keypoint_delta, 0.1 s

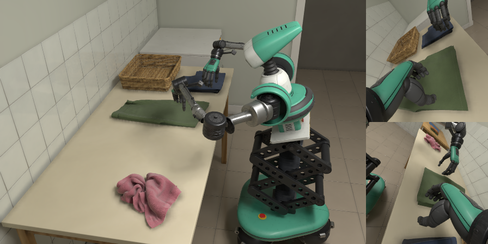R 139 930 1968, 0 100 -3, -51 -3 -86, 60, tips 15 9 124, 21 84 125, 4 85 125, -13 85 122, -28 87 109. L -35 944 1743, 2 100 9, 8 9 -99, 60, tips 15 -9 124, 21 -84 125, 4 -85 125, -12 -85 122, -26 -83 111. Base. Camera 1046, -2 52 86, 100 4 0

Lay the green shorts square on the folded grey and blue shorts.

R475500503504499497493503515t500500500i500500500m500500499r500500500l501500500 L485499497508500495484501500t500500500i500500500r500500500l499496499 B500500500
